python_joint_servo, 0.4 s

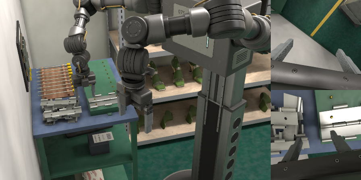R joints 74 68 -109 109 -60 -16 58, 376 -459 91, 0 0 -100, -93 36 0, 72. L joints 121 14 -123 79 -72 34 151, 600 186 415, 0 0 -100, 0 100 0, 110. Torso joints 883. Base. Camera 1184 882 1105, -54 -64 -54, -75 66 -2
right.servo_j([1.299, 1.183, -1.900, 1.896, -1.040, -0.274, 1.019])
right.gripper.move(0.072)
left.servo_j([2.118, 0.243, -2.152, 1.376, -1.252, 0.602, 2.643])
left.gripper.move(0.110)
torso.move(0.883)
base.move(0.000, 0.000, 0.000)

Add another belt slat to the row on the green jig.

right.servo_j([1.286, 1.085, -1.813, 1.705, -1.092, -0.195, 1.820])
